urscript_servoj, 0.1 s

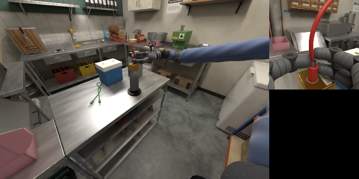R joints 122 55 -133 104 27 49 -167, 762 -128 1133, -5 100 -9, 100 5 1, 2, tips 0 -15 157, 15 6 158, -15 14 160. Torso joints 513. Base. Camera 136 -23 1344, 79 -16 -60, -20 -98 0
servoj([2.1296, 0.9676, -2.3264, 1.8141, 0.4697, 0.8482, -2.9061])
rq_move(251)
set_thumb([0.000, -0.015, 0.157])
set_index([0.015, 0.006, 0.158])
set_middle([-0.015, 0.014, 0.160])
set_torso([0.513])
set_base([0.000, 0.000, 0.0000])

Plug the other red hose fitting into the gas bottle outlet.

servoj([2.1104, 0.9688, -2.3256, 1.8118, 0.4786, 0.8479, -2.9081])
rq_move(255)
set_thumb([0.000, 0.003, 0.147])
set_index([0.015, -0.007, 0.151])
set_middle([-0.015, -0.002, 0.151])
set_torso([0.511])
set_base([0.000, 0.000, -0.0001])
